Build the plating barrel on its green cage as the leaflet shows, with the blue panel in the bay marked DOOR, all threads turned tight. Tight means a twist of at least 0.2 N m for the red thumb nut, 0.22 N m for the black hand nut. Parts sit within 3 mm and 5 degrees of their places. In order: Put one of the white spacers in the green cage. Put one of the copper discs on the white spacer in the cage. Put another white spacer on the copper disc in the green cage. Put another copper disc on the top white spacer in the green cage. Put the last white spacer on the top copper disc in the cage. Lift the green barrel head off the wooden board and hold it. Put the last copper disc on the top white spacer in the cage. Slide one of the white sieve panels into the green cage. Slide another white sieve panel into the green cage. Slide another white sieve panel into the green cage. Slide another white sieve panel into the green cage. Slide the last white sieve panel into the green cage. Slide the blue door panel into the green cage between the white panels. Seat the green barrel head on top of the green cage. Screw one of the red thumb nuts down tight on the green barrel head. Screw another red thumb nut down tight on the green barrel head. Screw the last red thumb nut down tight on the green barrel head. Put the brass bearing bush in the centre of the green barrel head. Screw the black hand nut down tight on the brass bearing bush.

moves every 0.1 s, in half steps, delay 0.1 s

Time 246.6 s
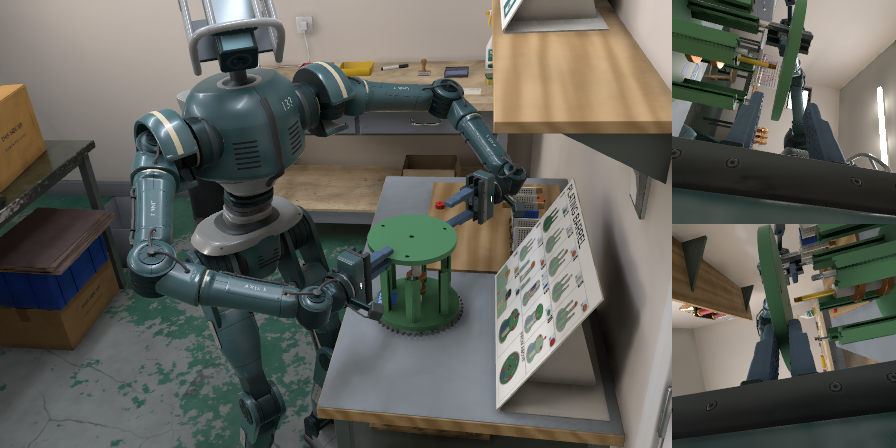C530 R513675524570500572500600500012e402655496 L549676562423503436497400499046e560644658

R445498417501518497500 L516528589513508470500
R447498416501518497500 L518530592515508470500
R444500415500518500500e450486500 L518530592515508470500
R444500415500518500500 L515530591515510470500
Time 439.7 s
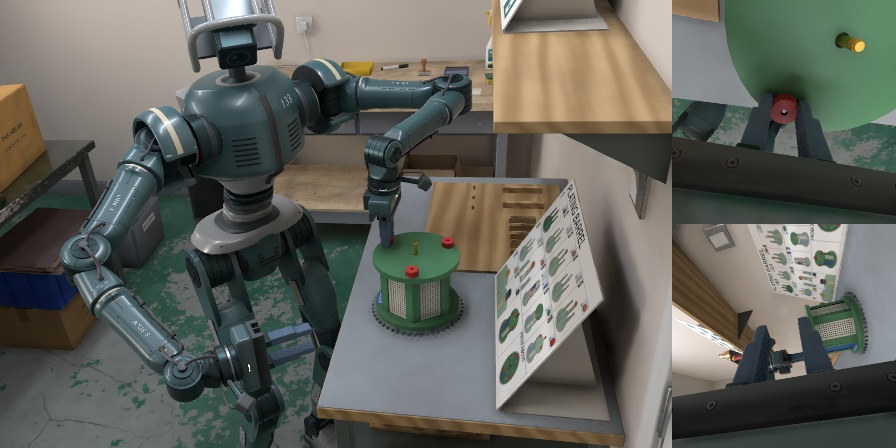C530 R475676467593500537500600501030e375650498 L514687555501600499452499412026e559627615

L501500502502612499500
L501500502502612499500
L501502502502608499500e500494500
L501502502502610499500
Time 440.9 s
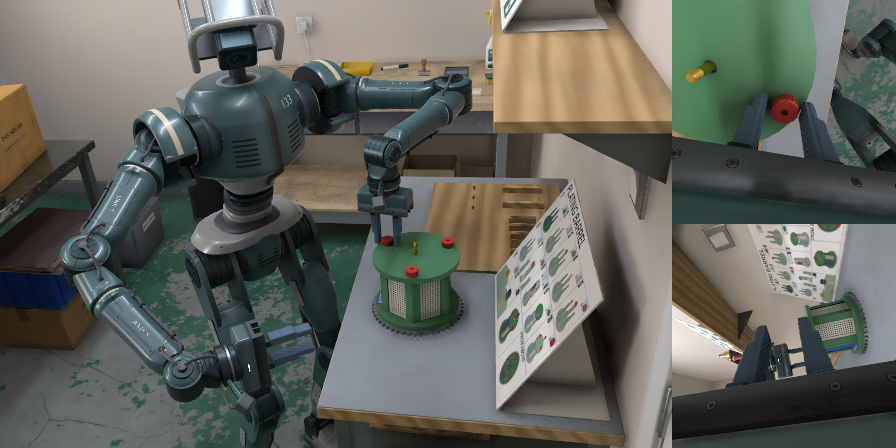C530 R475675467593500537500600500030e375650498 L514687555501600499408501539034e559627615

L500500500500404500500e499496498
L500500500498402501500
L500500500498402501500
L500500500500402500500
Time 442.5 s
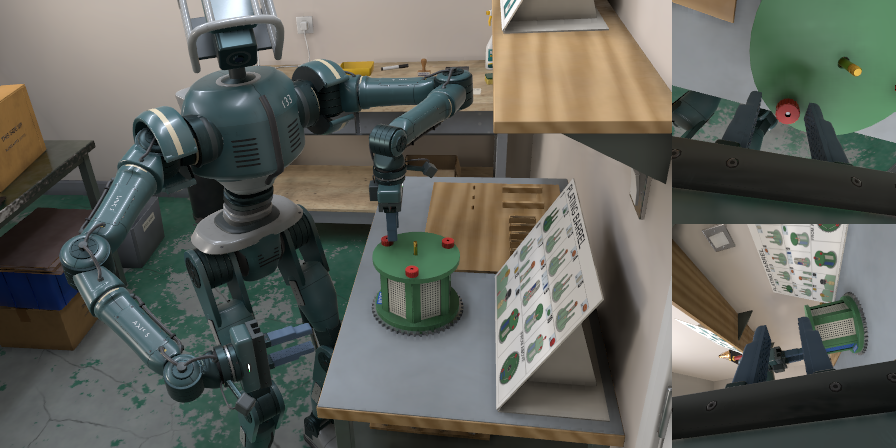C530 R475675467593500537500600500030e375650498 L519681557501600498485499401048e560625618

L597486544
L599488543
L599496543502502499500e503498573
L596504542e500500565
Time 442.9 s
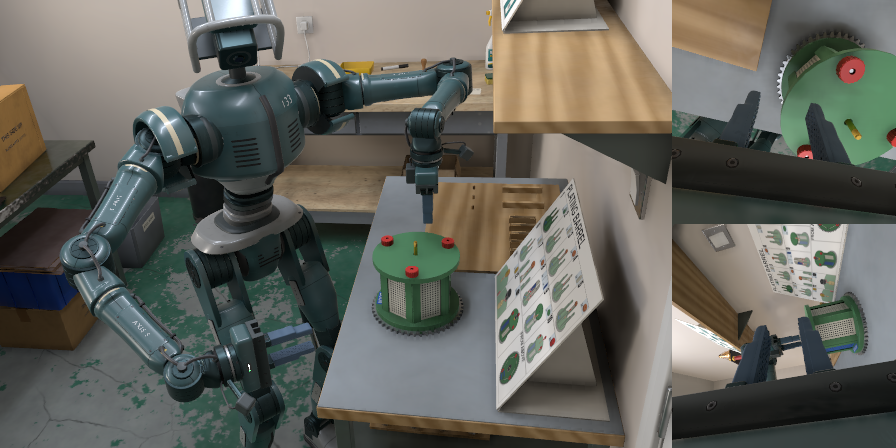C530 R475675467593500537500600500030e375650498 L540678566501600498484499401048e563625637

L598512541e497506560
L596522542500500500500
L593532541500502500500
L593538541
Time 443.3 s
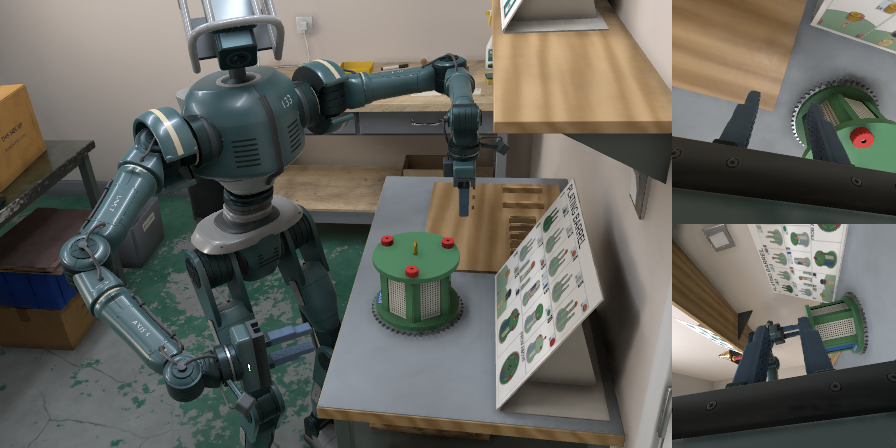C530 R475675467593500537500600500030e375650498 L562682576501600499483499401048e563626650

L588540539
L589540540
L591542540500500500500
L593542539500502500500
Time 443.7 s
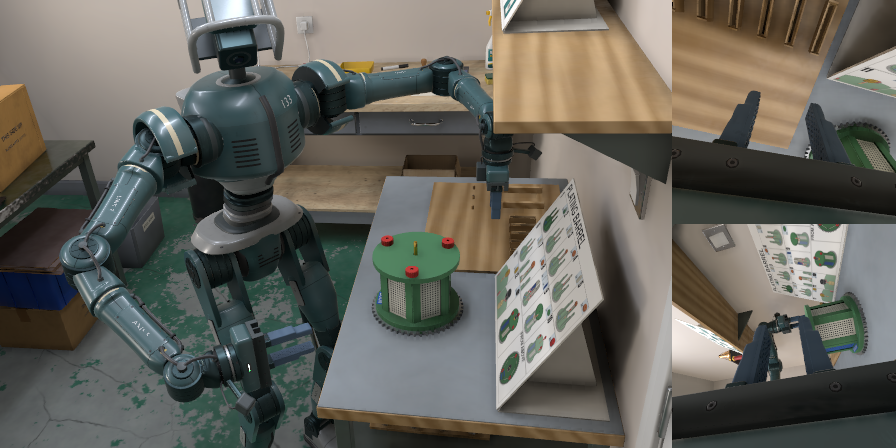C530 R475675467593500537500600500030e375650498 L582690585500600499483499402048e561630657

L590540538
L590540538
L590540538e506506478
L587540537
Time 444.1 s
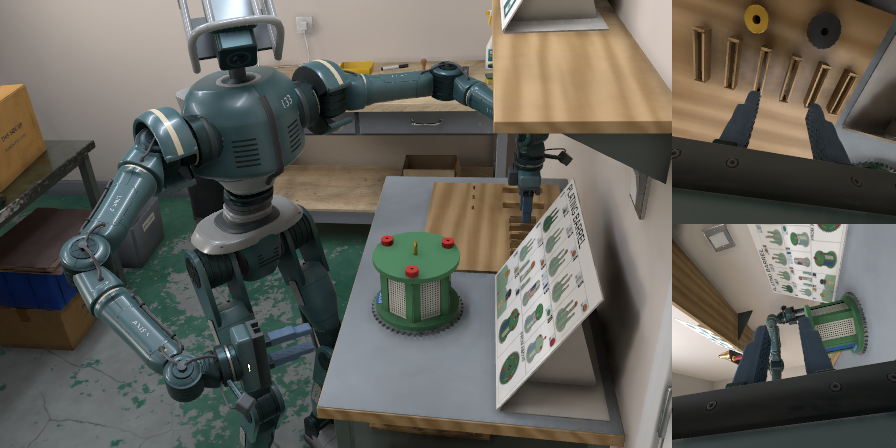C530 R475675467593500537500600500030e375650498 L602700594500600499482499402048e561632657

L576534531499502498500
L560528524
L533514512
L510504502
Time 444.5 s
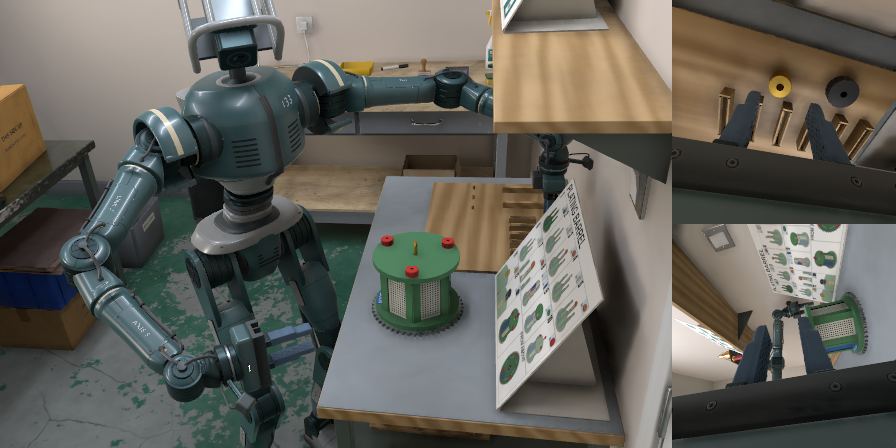C530 R475675467593500537500600500030e375650498 L618707601500600499481499402048e562635650

hold
hold
hold
hold
L501500497
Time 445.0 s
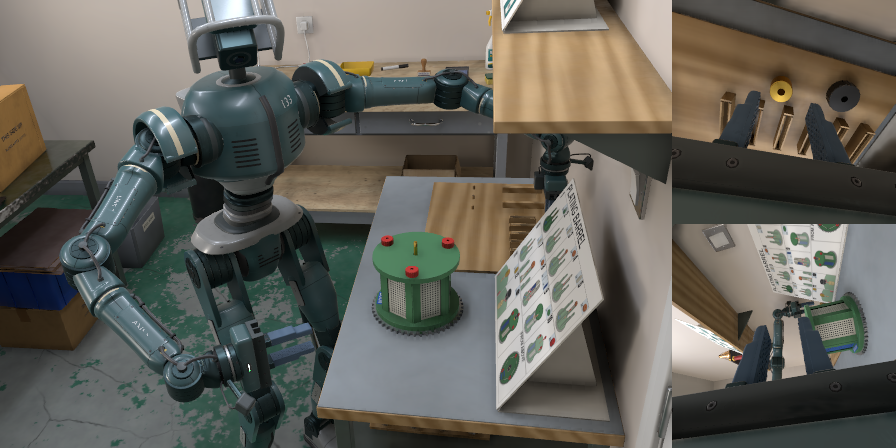C530 R475675467593500537500600500030e375650498 L618707600501600499481499402048e562635649

hold
hold
hold
L499520503
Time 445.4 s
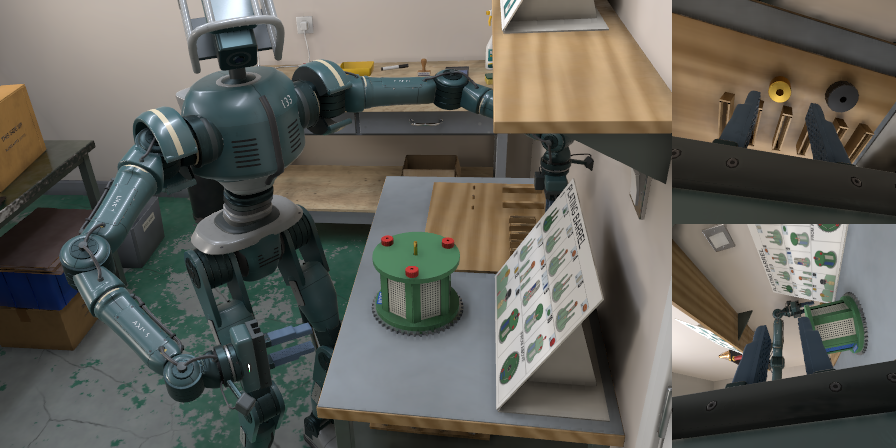C530 R475675467593500537500600500030e375650498 L618707600501600499481499402048e563635649

L498538505
L499542507
L500538504
L500536500
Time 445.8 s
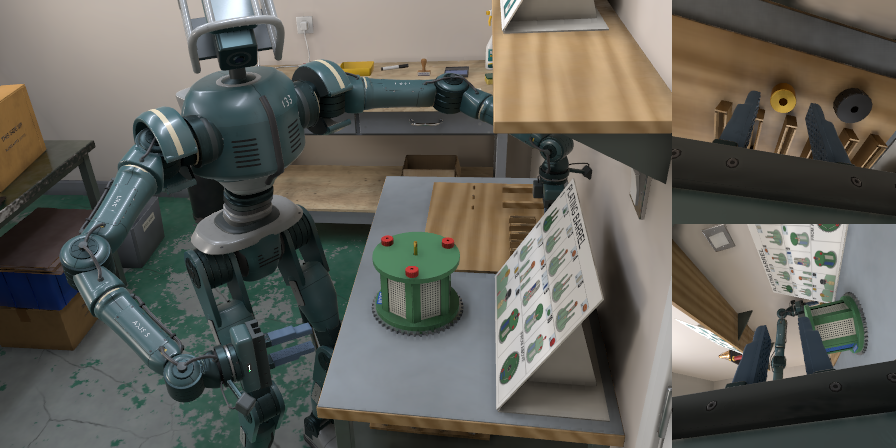C530 R475675467593500537500600500030e375650498 L618714601500600499481499402048e562638648

L500532500
L500518500
hold
L500500500
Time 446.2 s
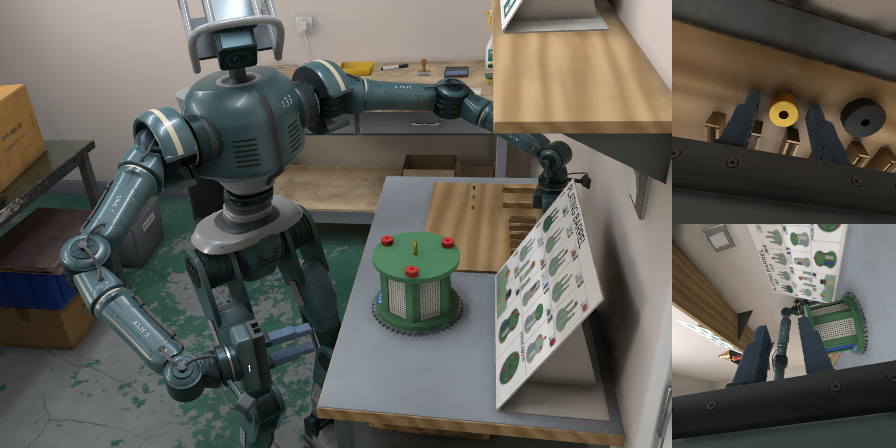C530 R475675467593500537500600500030e375650498 L618720601501600499481499402048e562641646

L500500500500500500460
L500500500500500500460
L500500500500500500460
L500500500500500500465
hold
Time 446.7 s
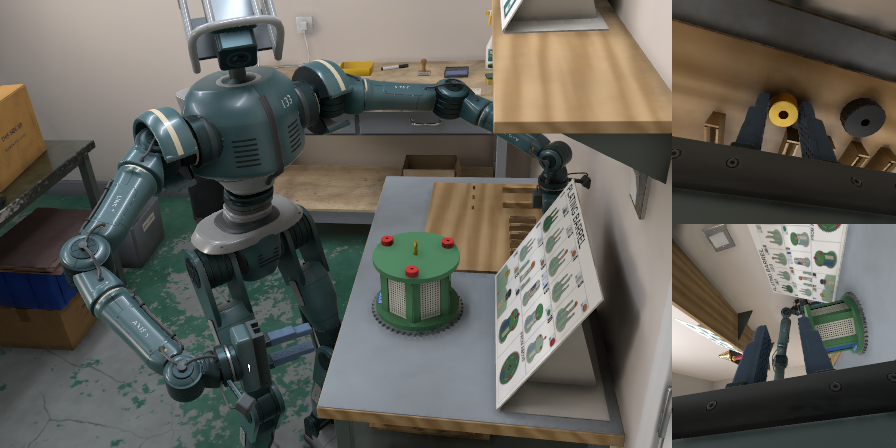C530 R475675467593500537500600500030e375650498 L618720601501600499481499402027e562641646

hold
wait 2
L492470497
L480442489
L458438472
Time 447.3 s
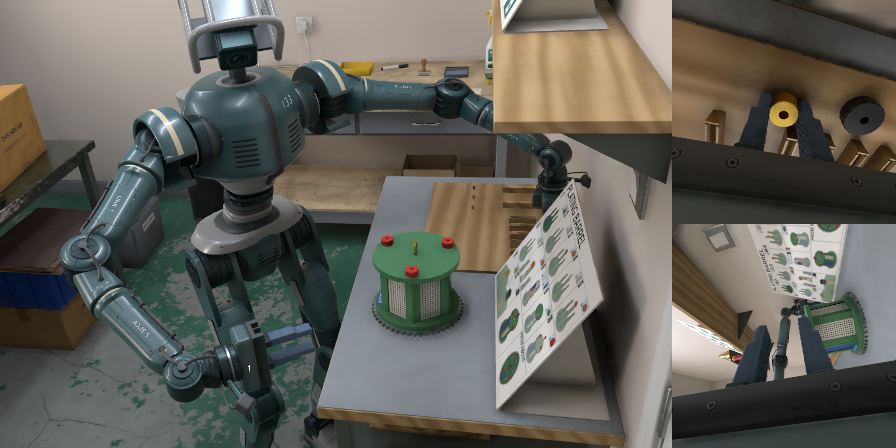C530 R475675467593500537500600500030e375650498 L617717601500600499481499402027e562640648

L434448457
L422456449501500502500
L418458446
L418458446
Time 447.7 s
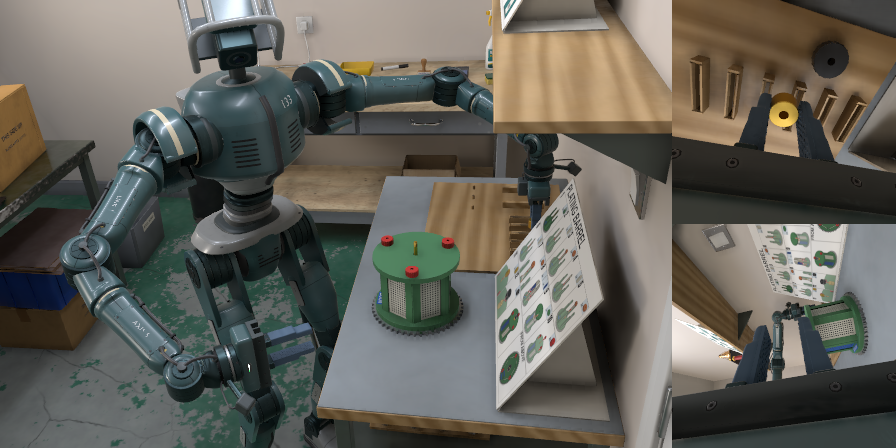C530 R475675467593500537500600500030e375650498 L604705592501600499481499402027e562634653

L417458444e503482488
L418458446e504480483
L418458446
L416460447
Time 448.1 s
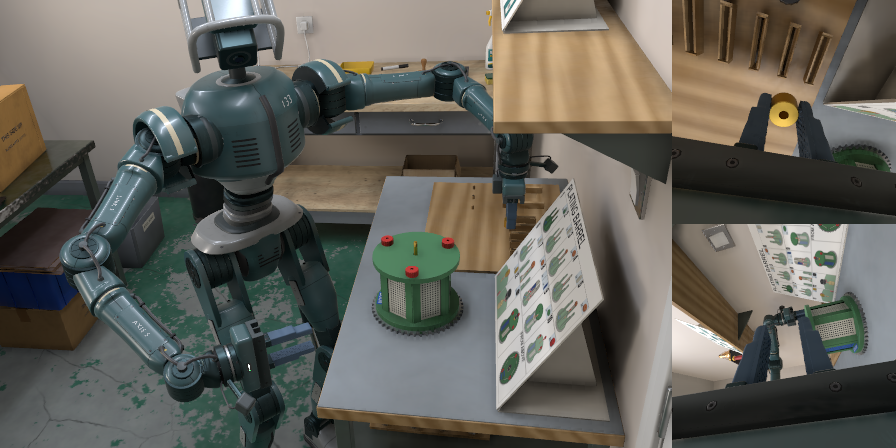C530 R475675467593500537500600500030e375650498 L586696580501600499481499402027e562631651

L416460445
L418460446
L418458446
L418458446
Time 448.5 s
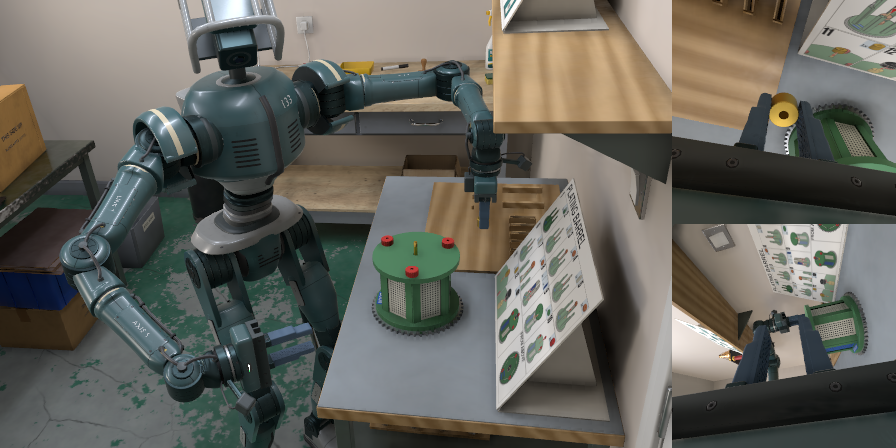C530 R475675467593500537500600500030e375650498 L568687568500600499481499402027e563628644

L417458444e496474441
L418460446e493474438
L418460446
L418458446
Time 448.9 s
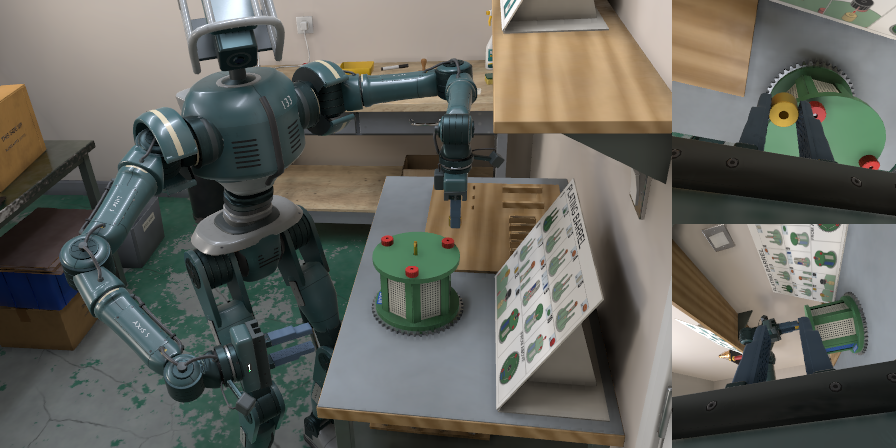C530 R475675467593500537500600500030e375650498 L547677554500600499481499402027e562623627

L419460448
L430466454500500500500
L446472464
L470484480
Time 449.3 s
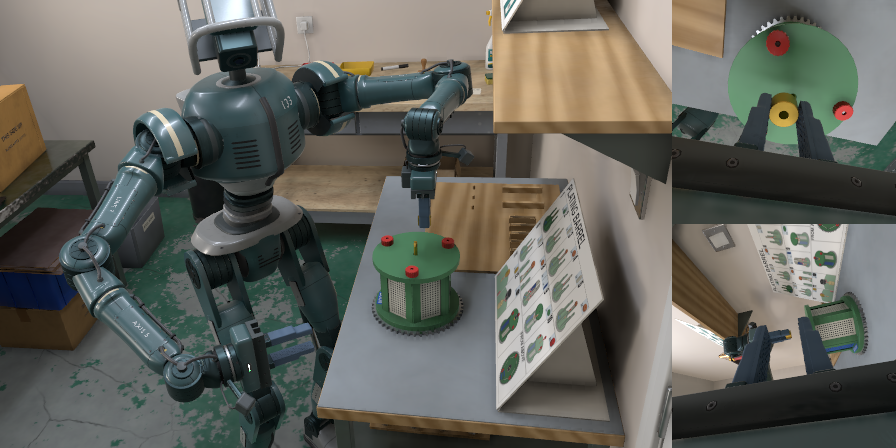C530 R475675467593500537500600500030e375650498 L532669545500600499481499402027e558620615

hold
L500500500
hold
hold
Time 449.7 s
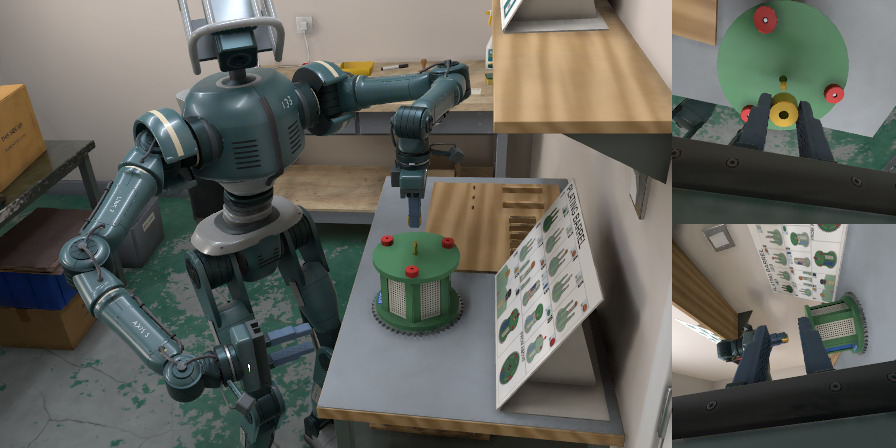C530 R475675467593500537500600500030e375650498 L528668542500600499481499402027e557619611

hold
hold
L499500503
hold
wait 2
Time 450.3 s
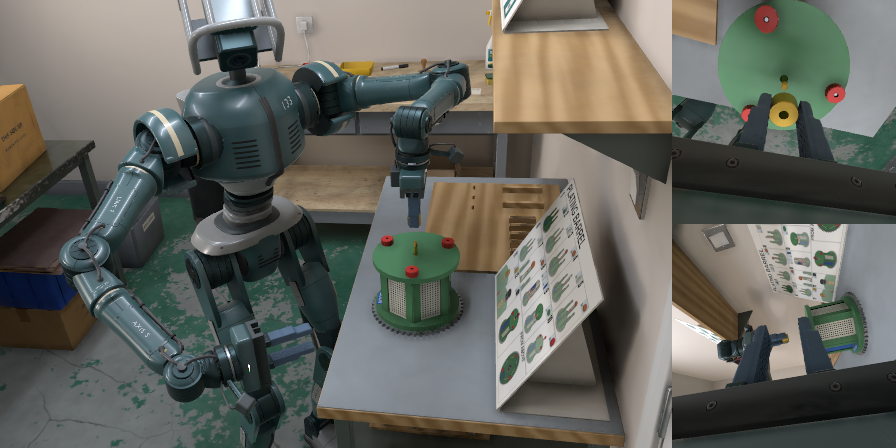C530 R475675467593500537500600500030e375650498 L528668542500600499481499402027e557619612

L502526499
L501548497501500497500
L499548498
L500534500
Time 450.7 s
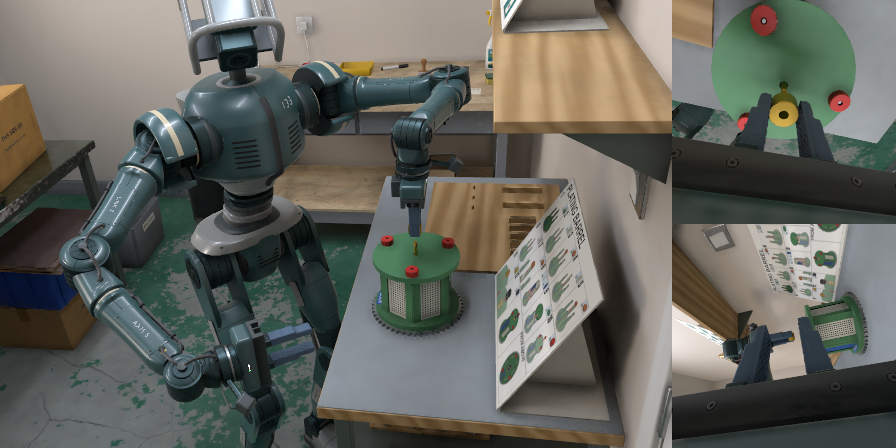C530 R475675467593500537500600500030e375650498 L528674542501600500481500402027e557621611

L500526500
L500518500
L500510500
hold
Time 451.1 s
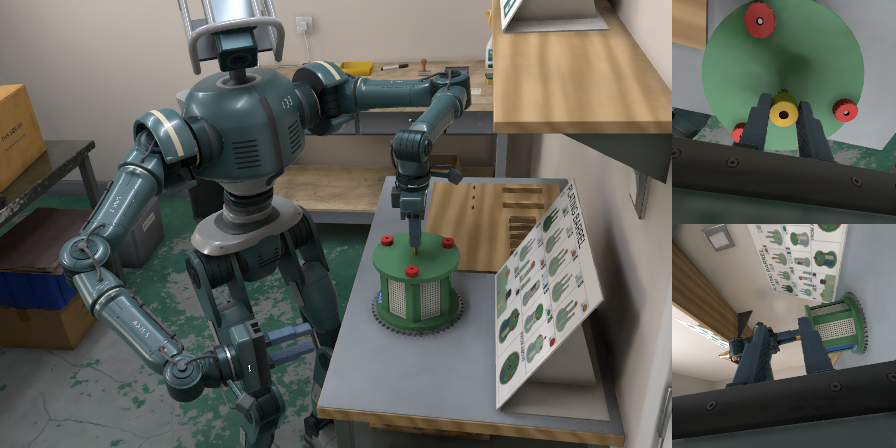C530 R475675467593500537500600500030e375650498 L528680542501600500481500402027e557624611

hold
L498522501
L498540501e502512499
Re502494499 L500530500
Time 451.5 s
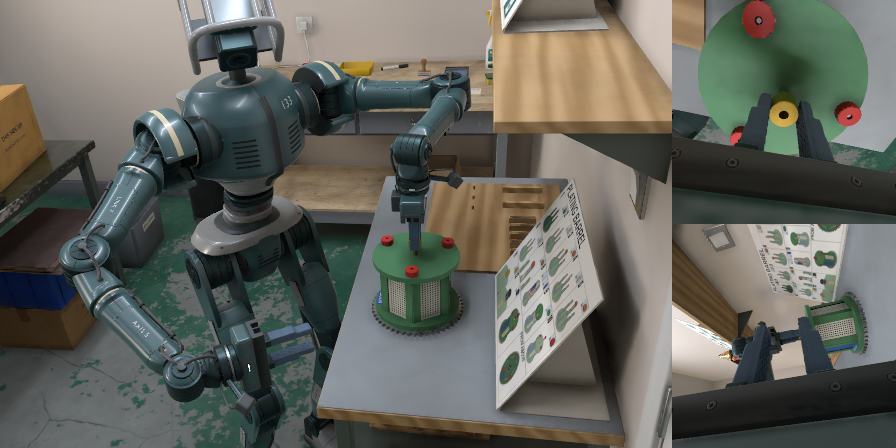C530 R475675467593500537500600500030e375650498 L528683542501600500481500402027e558625611

Le501502502
hold
hold
L500500500500500500511
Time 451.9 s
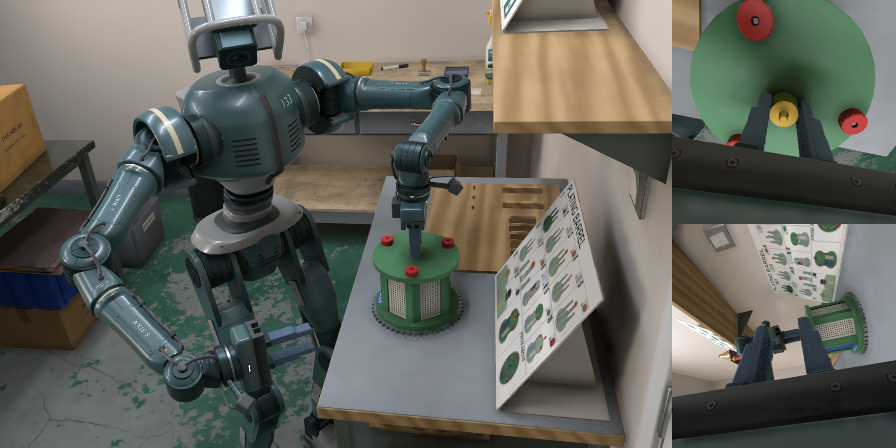C530 R475675467593500537500600500030e375649497 L528685542501600499481500402027e558626611

L500500500
hold
hold
L503496501500500500522
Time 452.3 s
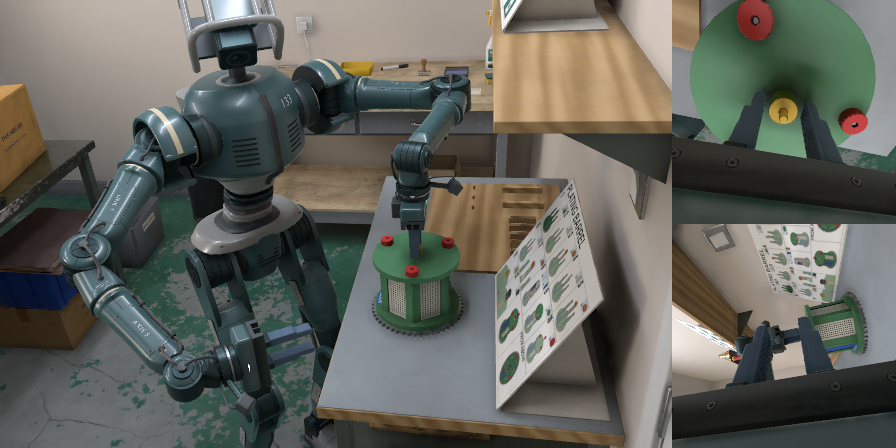C530 R475675467593500537500600500030e375649497 L528685542501600499481500402038e558626611

L511472506
L526450511500498500500
L556454524500494500500
L583474536500490500500
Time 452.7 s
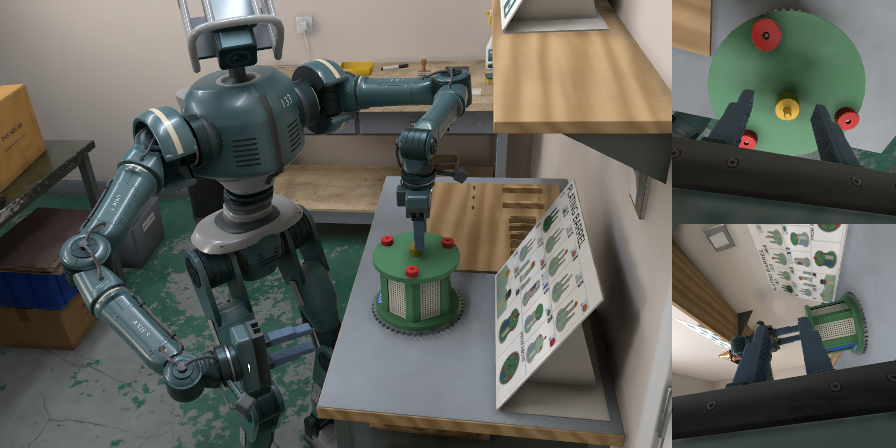C530 R475675467593500537500600500030e375649497 L532678544501600499482500402060e558624613

L595486544500490500500
L594494547500490500500
L589504551500490500500
L585518557500490500500
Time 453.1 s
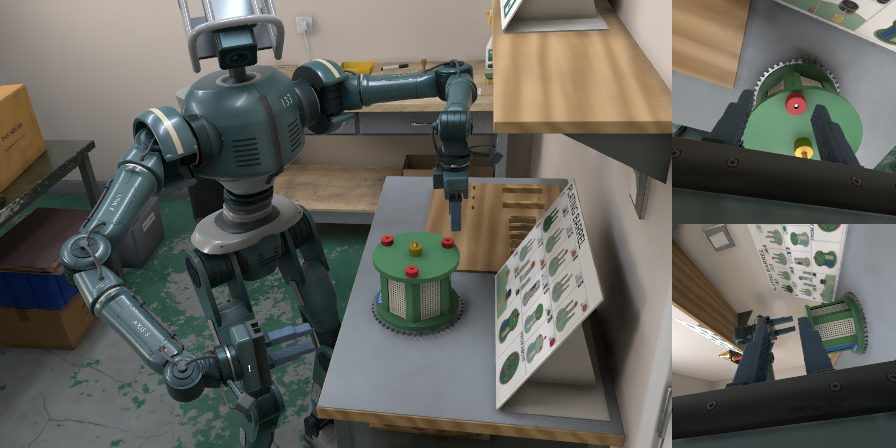C530 R475675467593500537500600500030e375649497 L553675554501600499490499401060e562623627

L581532563500490500500e505512563
L573542564500492500500e502508560
L572548561500492500500
L574552556500490500500
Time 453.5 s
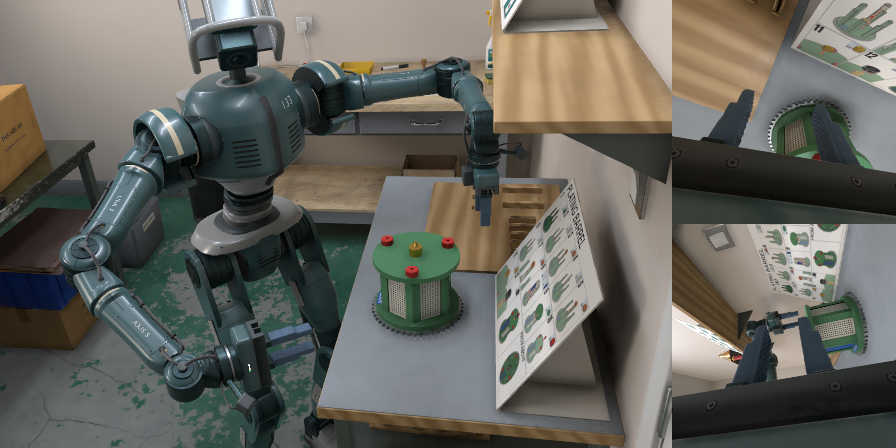C530 R475675467593500537500600500030e375650497 L570683568501600499496499400060e563626641

L578552545500490500500
L585550536500490500500
L589546525502492499500
L594544516502492499500
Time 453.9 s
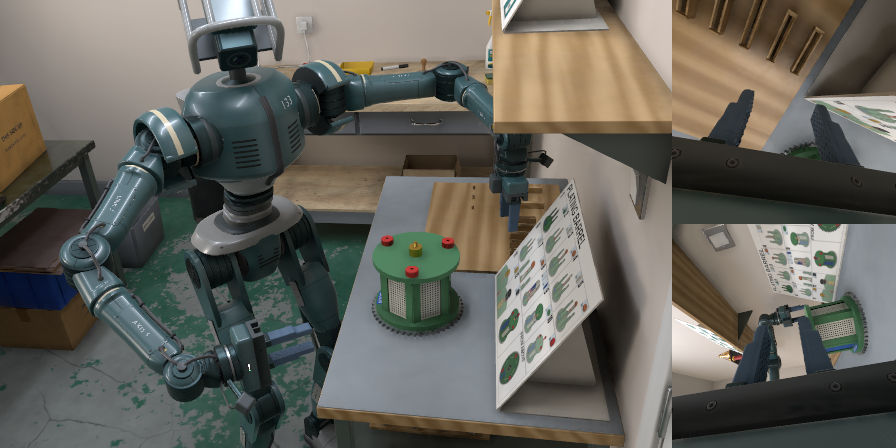C530 R475675467593500537500600500030e375650497 L588694577500600499504499400060e563630648

L596544511500490500500
L593544510499490498500
L581536507499492498500
L567528504499494498500
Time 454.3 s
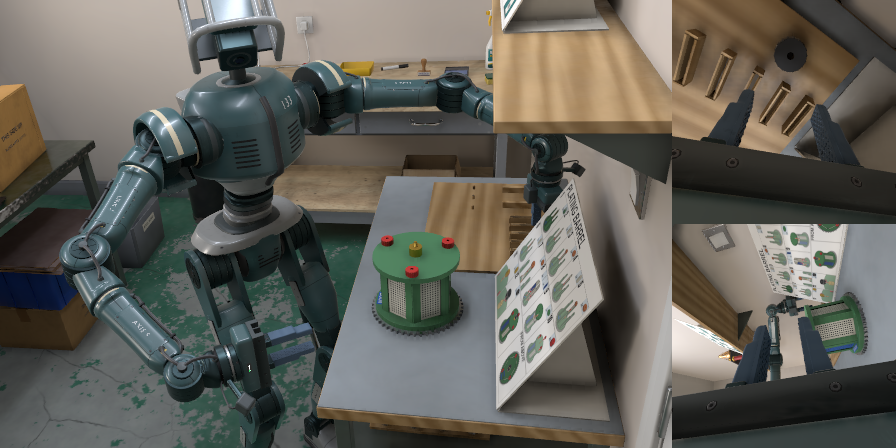C530 R475675467593500537500600500030e375650497 L609704580500600500511500401060e563635640

L537516500
L512506497
L501498497
hold
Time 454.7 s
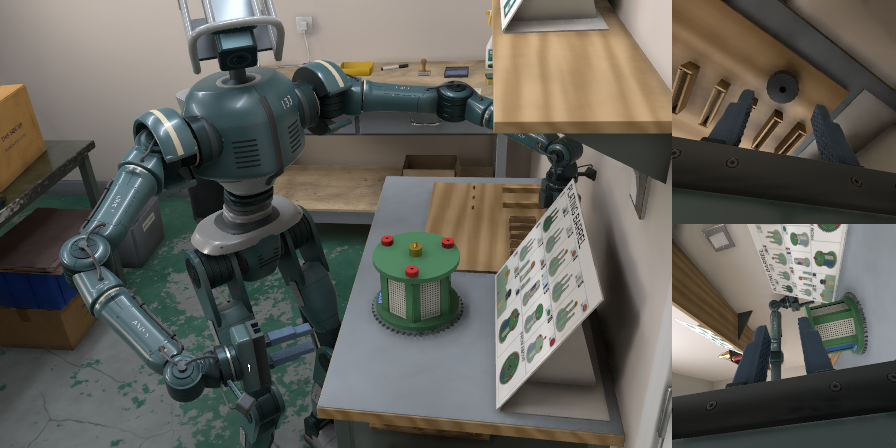C530 R475675467593500537500600500030e375650497 L615707581500600499513499401060e563638632

hold
hold
L499500498
hold
L499500498
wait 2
L501520502
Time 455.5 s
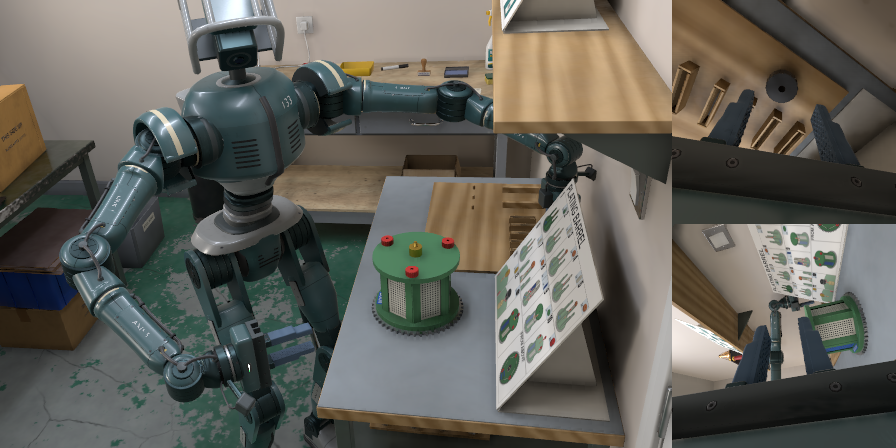C530 R475675467593500537500600500030e375650497 L615707580501600499513499401060e563637633

L501540502
L501546502
L501542502
L499536503
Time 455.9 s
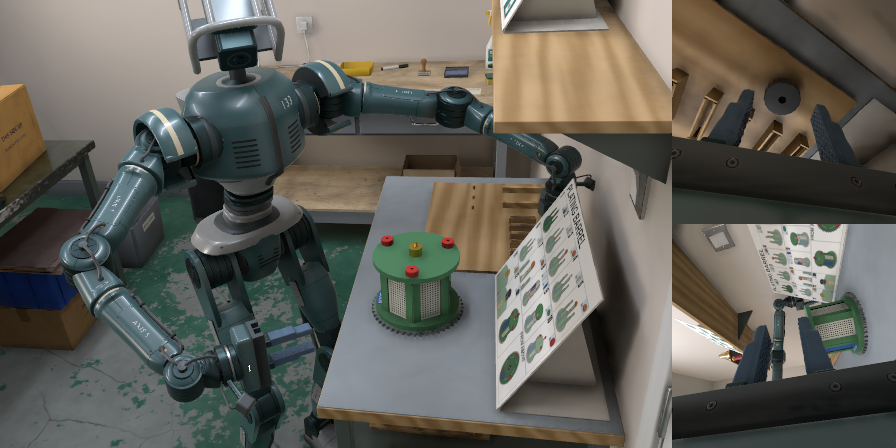C530 R475675467593500537500600500030e375650497 L616715581500600499513499401060e562641631

L500532500
L500520500
L500506500
hold
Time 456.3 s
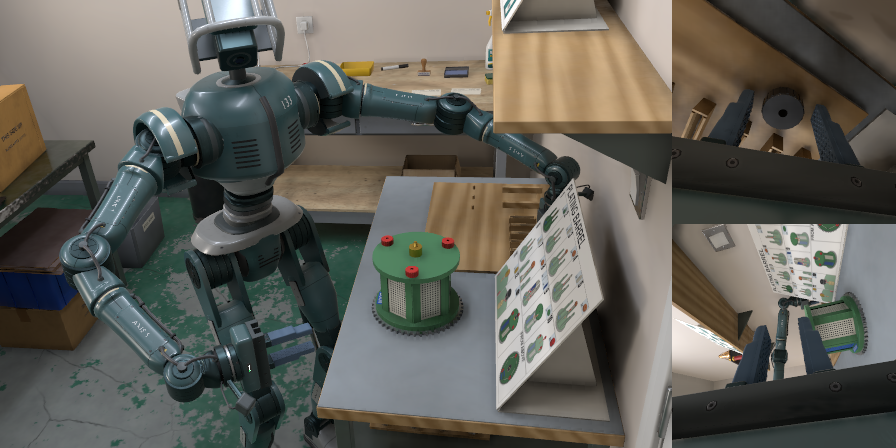C530 R475675467593500537500600500030e375650497 L616720581500600499513499401060e561644629

L500500500500500500460
L500500500500500500460
L500500500500500500460
L500500500500500500460
